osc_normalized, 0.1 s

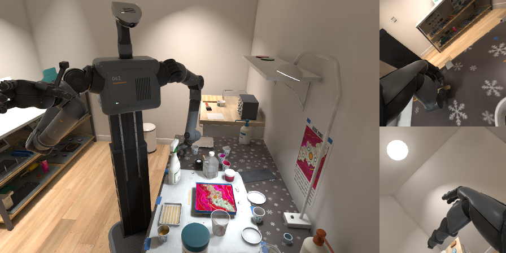R 561 -312 738, 95 32 7, 29 -92 26, 96, tips 17 -13 122, 29 106 123, 6 107 125, -18 107 121. L -100 349 9, 1 -1 -100, 53 85 0, 0, tips 17 -33 108, 24 -53 110, 6 -44 68, -13 -41 61. Base. Camera 1122 -243 881, -80 44 -42, 47 88 2

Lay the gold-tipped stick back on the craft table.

[0.000, 0.000, 0.000, 0.000, 0.000, 0.000, -1.00, 0.000, 0.000, 0.000, 0.000, 0.000, 0.000, 0.000, 0.000, 0.000, 0.000, 0.000, 0.000, 0.000, -0.001, -0.009, 0.000, 0.000, 0.000, 1.00, 0.000, 0.000, 0.000, 0.000, 0.000, 0.000, 0.000, 0.000, 0.000, 0.000, 0.000, 0.000, 0.000, 0.000, 0.000]
